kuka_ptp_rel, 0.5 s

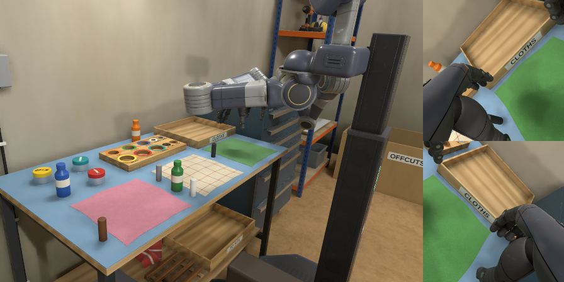R joints 48 45 -64 132 35 -107 35, 397 -146 148, 0 0 -100, 98 21 0, 59, tips 14 10 125, 21 84 126, 4 84 125, -12 85 122, -28 87 109. L joints 30 82 -86 125 49 -91 79, 398 42 148, 0 0 -100, -98 21 0, 96, tips 15 12 123, 21 -106 124, 4 -106 125, -13 -107 122, -28 -104 102. Torso joints 536. Base. Camera -237 1110 501, 54 -78 -33, -81 -59 7

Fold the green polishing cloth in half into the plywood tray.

R: PTP_REL {A1 2.55, A2 -3.13, A3 -3.62, A4 -0.13, A5 -3.24, A6 2.46, A7 -1.80}
R: GRIP(59.6)
L: PTP_REL {A1 0.26, A2 -1.78, A3 -2.77, A4 -0.18, A5 -2.99, A6 1.26, A7 0.45}
L: GRIP(79.3)
L: SET_thumb({thumb_x 0.0, thumb_y -12.4, thumb_z 1.3})
L: SET_index({index_x 0.0, index_y 13.7, index_z 1.3})
L: SET_middle({middle_x 0.0, middle_y 13.0, middle_z 0.0})
L: SET_ring({ring_x 0.0, ring_y 13.1, ring_z 0.1})
L: SET_little({little_x 0.0, little_y 9.6, little_z 4.9})
